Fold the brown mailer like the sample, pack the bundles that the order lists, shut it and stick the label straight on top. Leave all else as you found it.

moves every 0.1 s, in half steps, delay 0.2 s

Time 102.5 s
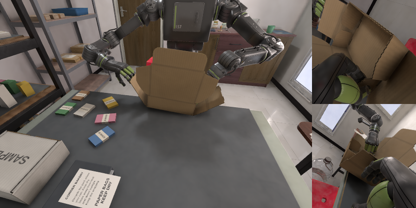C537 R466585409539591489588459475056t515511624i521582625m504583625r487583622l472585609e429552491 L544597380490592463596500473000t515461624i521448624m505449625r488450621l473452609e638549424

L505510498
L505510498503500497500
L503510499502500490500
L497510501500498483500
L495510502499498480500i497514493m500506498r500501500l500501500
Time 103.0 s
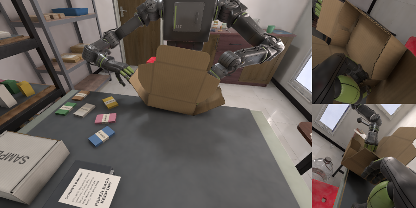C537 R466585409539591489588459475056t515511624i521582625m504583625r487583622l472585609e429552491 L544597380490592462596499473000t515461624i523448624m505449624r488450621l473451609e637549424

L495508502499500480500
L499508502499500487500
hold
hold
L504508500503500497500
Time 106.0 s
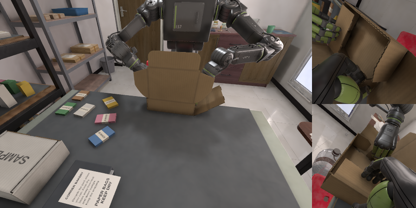C537 R497589398513599497597486480057t515511624i521583625m505584625r487583622l472585609e440554470 L543597380502591460595486473000t515461624i518448624m505450625r488451621l473452609e633547420

R492522488503500510500
R493516497501500507500m499498500
Rm500498500
R498502499m500497499
R498500499499502502500i499499501
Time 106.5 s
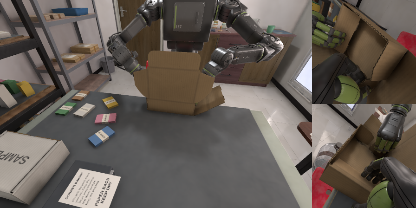C537 R495594395508600499598492480057t515511624i521583625m504585626r487583622l472585609e442554467 L543597380502592460595486473000t515461624i518448624m505450625r488451621l473452609e633547420

Rm500497499
hold
R497502501499500504500t500506500i499500500m500499500r500494500l500495500
R497508501497500514500t500512500i500501500r500488500l500489500
R498516499495500524500t500512500r500488500l500489500e496488494
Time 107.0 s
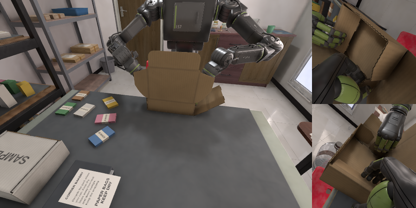C537 R495594395507600498598493479055t515512624i521583626m504583625r487582622l472583609e442554467 L543597380502592460595486473000t515461624i518448624m505450625r488451621l473452609e633547420

R501520503493502527500t500510500m500500499r500501500l500489500
R499522504491502527500t500509500m500501500l500488500
R498518506491502518500t500509500l501488500
R498514506493502512500t500510500i500501499l501499500
R496510505t500502499i500497500m500497500r500499500l501514499
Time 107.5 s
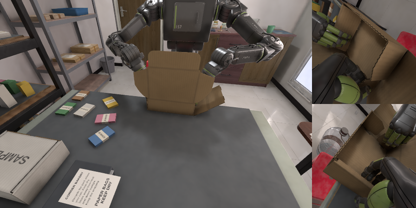C537 R494598395486599491597512478039t515529624i521583626m504584625r487579622l472566610e441552467 L543597380502592460595486473000t515461624i518448624m505450625r488451621l473452609e633547420

R496506505500500500500t501503498i500494499m500495499l501513499
R492504503500500496500t500502499i500493500m500494500l501507499
R490502504497500492500i500495500m500496500r500499500
R487500506493498484500t500501500r500499500l500499500
R484498507489496478500
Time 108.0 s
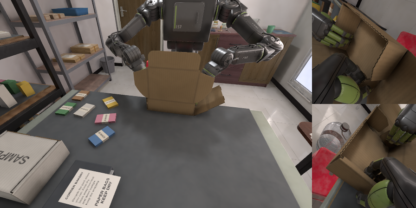C537 R493600395487598488597511478030t515535623i521580625m504580626r487578622l473577609e440553469 L543597380502592460595486473000t515461624i518448624m505450625r488451621l473452609e633547420

R482496508484494476500
R482492508481494477500t500501499
R484490507480494479500t500502499i500494499m500496499
R485488505481496482500t500503499
R490492504487498488500t500504499i500493499m500495499 L505508498
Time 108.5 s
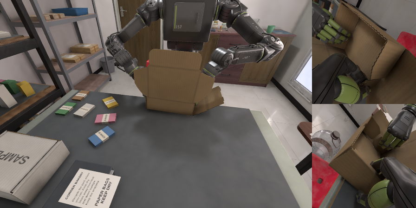C537 R491599396507596474598488483029t516537622i521581625m504581626r487579622l472576609e436556479 L543597380502592460595486473000t515461624i518448624m505449625r488450622l473452609e633547420

Rt501504499i500492500
R493496501t501504499r500497499 Lt505473488i502514494m500505499l500499500
Rt501504499i500491500m500495499
Rt500504499i500491499m501494499
Rt500504498i500490498l500498500 Li497513494
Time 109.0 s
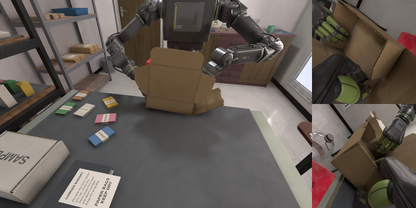C537 R491599396513594470597482485024t516542621i521581626m504580626r487579622l472577609e436557481 L542597380502591460595486473000t515461624i523448625m504449625r488450622l473451609e632547420

Rt500505498i500489499m500493499
R495496502t501506497i500488499m500493498
R500498500507502509500t501507497m500493498r501497499
R505500498515504521500t501508497i500488499m500493498
R509502495517506526500t501510496i500488498
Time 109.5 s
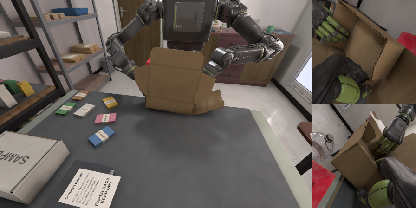C537 R491599396510595472598485484023t516542621i521580625m504579626r487578621l472576609e436557480 L542597380502591460595486473000t515461624i521448624m504449625r488450622l473451609e632547420

R511504494517506526500t501513495i500488498m500494499r500498500
R513504494517506526500t501516493i500488498m500494499r500498500l500498500
R513502494518506525500t501518492i500490499m500496500r500498500
R510502497511504515500t501514495i500494500m500498501
R507500499503500508500t500511496i500497500m500500501
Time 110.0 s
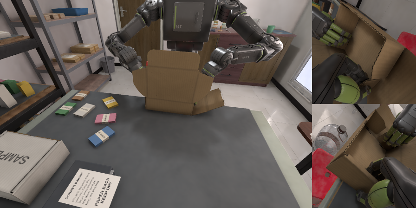C537 R492600395487598487597510479023t516537623i521575624m504575624r488575621l472574609e440553469 L542597380502591460595486473000t515461624i521448624m504449625r488449622l473451609e632547420

Rt500508497i500499500m500501501l500501500
R504498501501500503500t499505498i500500501
Rt499504499i500501501m500502501r500500501
Rt500507498
Rt501519492i500495499m500499500r500498500l500499500
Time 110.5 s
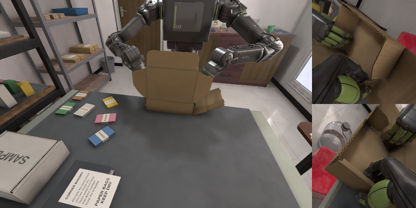C537 R493600395484598489597513479026t516535624i521576625m504576625r488574621l472574609e441553468 L542597380502591460595486473000t515461624i521448624m504449625r488449622l473451609e632547420

Rt503531484i500489498m501492498r500496499
Rt504533482i500487498m501491498r500495499
R503498499500500500500t504533483i500486498m500491498l500498500
R500500500499500497500i500486498
R495498502497500492500r500496499 Lt506473487i499514493l500501500
R492496503493498486500t503529484i500486498m500491498r500495499l500498500
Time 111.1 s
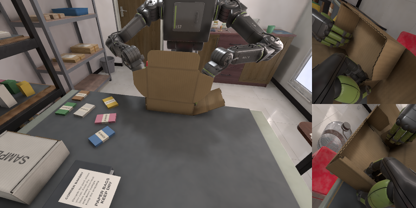C537 R492600395485598489597513479018t517541622i521573625m504573625r488572621l472572609e440553468 L543597380502591460595486473000t515461624i521448624m504449625r488450622l473451609e633547420

R492496503487496480500
R492494503484494476500i499487497m501492498r500495499l501498500 Li496512494m500503499
R491490505481494477500t503523487i499488497m501493498r500495499l501498500
R490488504480496479500t503521488m500492498
R488490504481496482500i500487496m500491497r500493499l500498500
